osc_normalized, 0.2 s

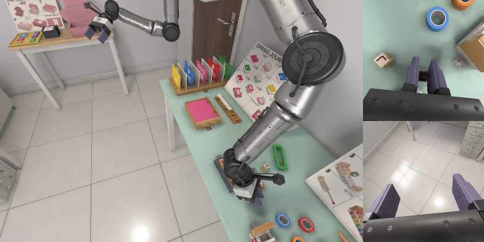R 446 -296 1081, 76 42 -50, 48 -88 -1, 94. L 165 661 814, -31 52 -80, 86 51 0, 17. Base. Camera 487 732 1431, -32 -61 -73, -88 47 -1

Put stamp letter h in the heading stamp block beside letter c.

[0.000, 0.000, 0.000, 0.000, 0.000, 0.000, -1.00, 0.001, 0.000, 0.168, 0.000, 0.000, 0.014, 1.00, 0.000, 0.000, 0.000]
